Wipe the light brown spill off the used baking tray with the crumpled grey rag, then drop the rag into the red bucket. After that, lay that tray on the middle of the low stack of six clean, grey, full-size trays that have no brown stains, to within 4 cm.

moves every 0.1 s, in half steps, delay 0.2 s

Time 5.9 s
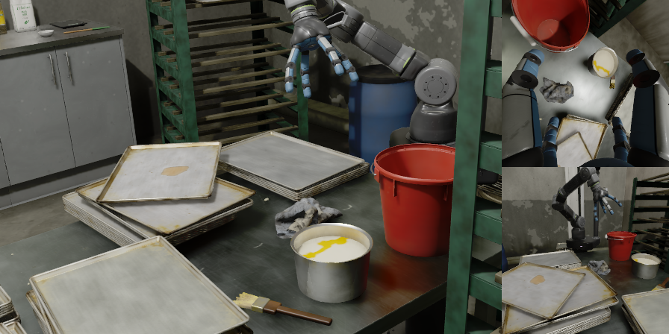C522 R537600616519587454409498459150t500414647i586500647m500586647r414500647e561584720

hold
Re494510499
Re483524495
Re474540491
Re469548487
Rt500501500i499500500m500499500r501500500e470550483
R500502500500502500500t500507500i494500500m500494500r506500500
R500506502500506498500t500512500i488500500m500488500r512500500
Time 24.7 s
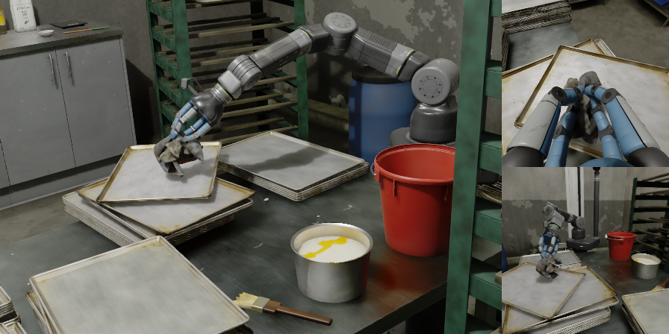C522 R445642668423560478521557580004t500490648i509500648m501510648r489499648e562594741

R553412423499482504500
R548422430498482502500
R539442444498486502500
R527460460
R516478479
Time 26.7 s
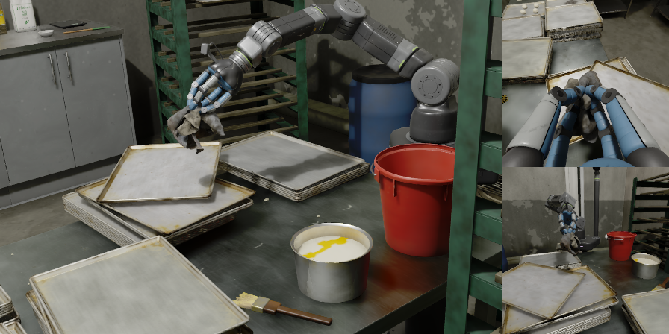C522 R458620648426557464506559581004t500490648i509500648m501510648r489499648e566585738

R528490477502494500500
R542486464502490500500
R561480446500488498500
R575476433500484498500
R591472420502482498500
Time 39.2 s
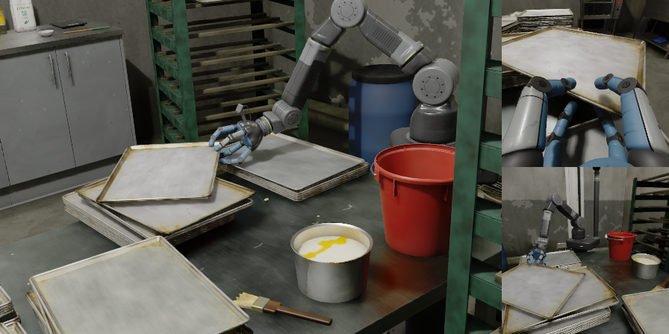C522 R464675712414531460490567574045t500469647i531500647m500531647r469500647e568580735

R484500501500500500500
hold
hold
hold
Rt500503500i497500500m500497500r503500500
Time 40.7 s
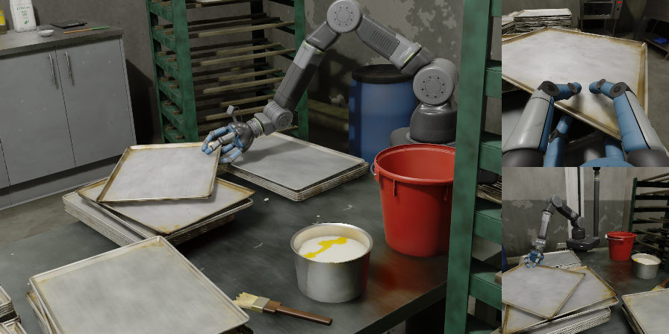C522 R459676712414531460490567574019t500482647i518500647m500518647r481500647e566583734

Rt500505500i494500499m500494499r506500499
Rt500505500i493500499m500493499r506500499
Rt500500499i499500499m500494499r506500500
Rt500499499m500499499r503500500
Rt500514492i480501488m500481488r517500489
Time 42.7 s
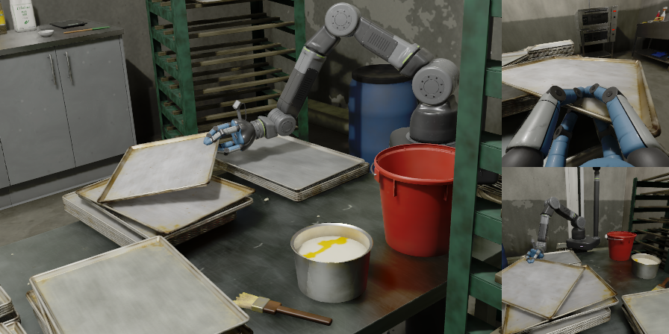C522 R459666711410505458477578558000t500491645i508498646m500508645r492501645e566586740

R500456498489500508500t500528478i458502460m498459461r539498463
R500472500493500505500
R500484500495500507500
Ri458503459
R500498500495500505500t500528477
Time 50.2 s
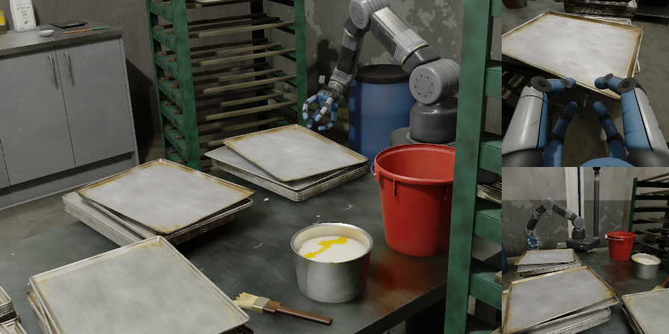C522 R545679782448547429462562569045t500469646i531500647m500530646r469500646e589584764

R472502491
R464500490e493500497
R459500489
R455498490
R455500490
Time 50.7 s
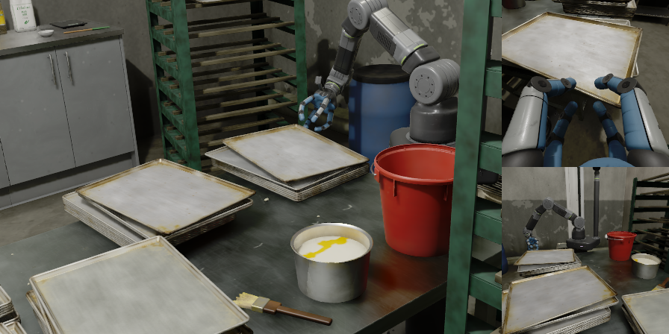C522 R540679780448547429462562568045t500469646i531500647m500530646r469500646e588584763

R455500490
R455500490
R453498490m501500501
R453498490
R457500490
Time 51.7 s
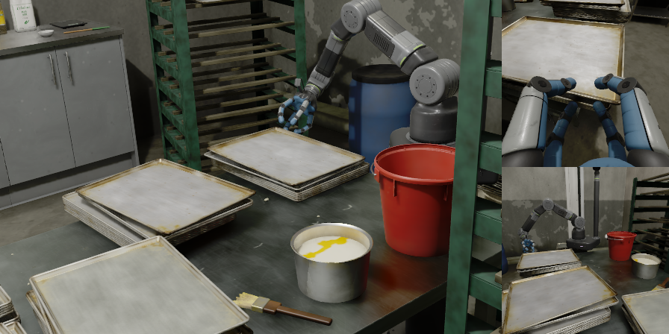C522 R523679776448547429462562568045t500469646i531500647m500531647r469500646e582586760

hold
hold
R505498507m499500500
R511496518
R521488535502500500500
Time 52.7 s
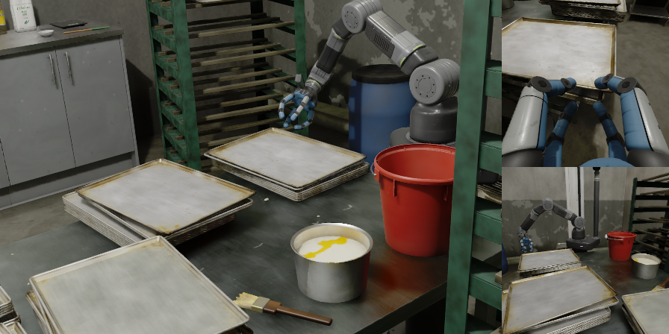C522 R525672785446550432463559572045t500469646i531500647m499531647r469500646e585584761

R498424543515508503500
R500444531511506502500
R499468516
hold
R498496502
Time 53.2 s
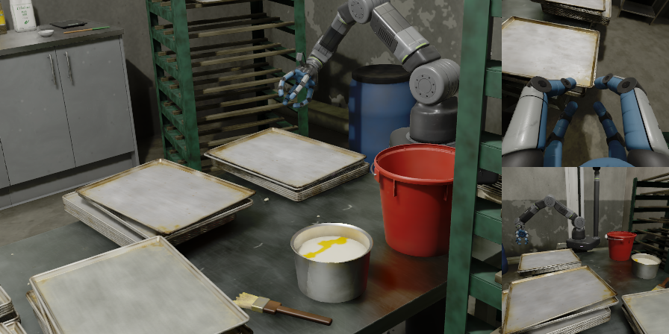C522 R525658794442555439465551579045t500469646i531500647m499531647r469500646e588577757

hold
hold
hold
hold
hold
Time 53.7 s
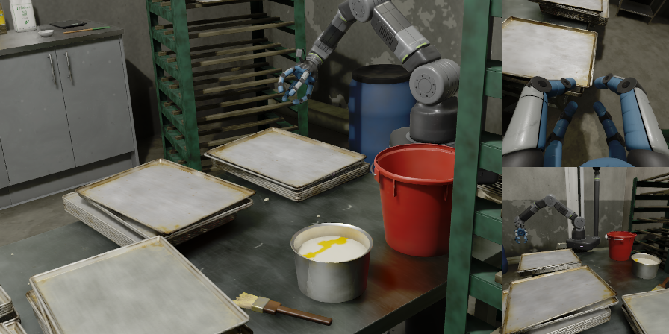C522 R525657794442555440466550579045t500469646i531500647m499531647r469500646e588577757

hold
hold
hold
hold
hold
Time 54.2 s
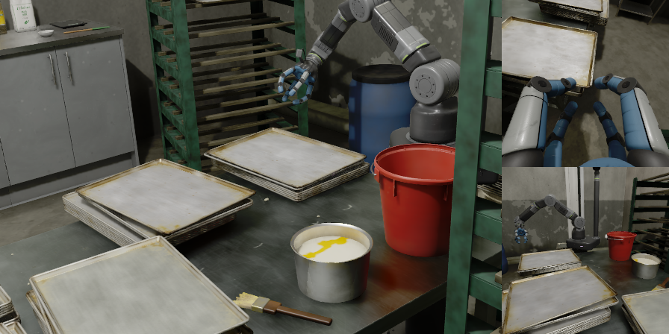C522 R525657794442555440465550579045t500469646i531500647m499531647r469500646e588577757

hold
hold
hold
hold
hold
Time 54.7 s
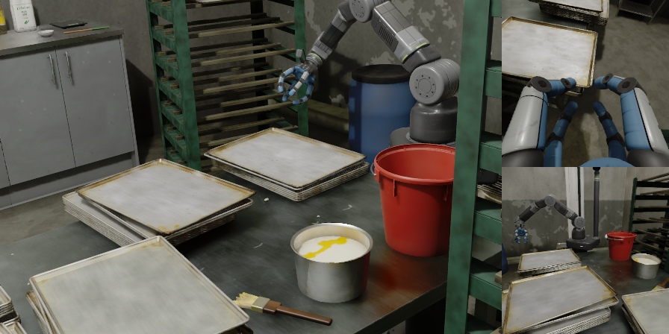C522 R525657794442555440465550579045t500469646i531500647m499531647r469500646e588577757

done
